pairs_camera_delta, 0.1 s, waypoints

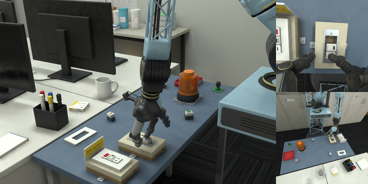R 19 163 1147, -12 84 53, 57 -38 73, 33, tips 0 -30 176, 30 121 160, 0 27 177, -30 119 162. Camera 685, -4 -91 -40

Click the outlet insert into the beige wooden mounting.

position x=+0 y=+8 z=+3 rotation rx=-0.3 ry=-0.8 rz=-0.4 grip=+1 thumb thumb_x=+0 thumb_y=+0 thumb_z=+0 index index_x=+0 index_y=+1 index_z=-1 middle middle_x=+0 middle_y=+1 middle_z=+2 ring ring_x=+0 ring_y=+6 ring_z=-4
